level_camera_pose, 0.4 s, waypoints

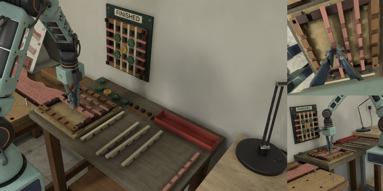R -261 675 950, 1 100 0, 63 0 78, 11. Base. Camera 725, 3 55 84, 100 -5 0
R435669487501600500563500578011 B500500500

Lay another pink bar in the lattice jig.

R435671487501600500563500578006
